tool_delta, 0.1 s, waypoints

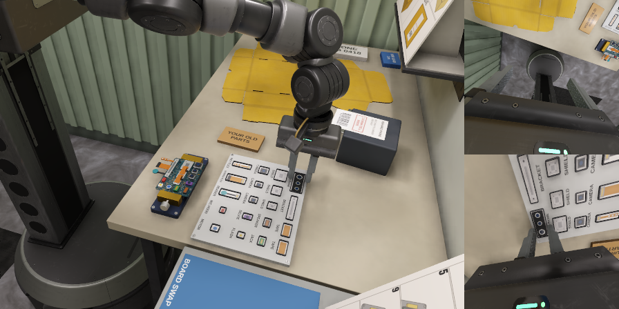R 158 507 536, 0 100 0, -96 0 29, 24. L -88 222 885, 0 100 0, -21 0 -98, 110. Base. Camera 530, 2 65 76, 100 -4 0

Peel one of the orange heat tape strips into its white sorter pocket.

R501501495500500500500 L500500500 B500500501
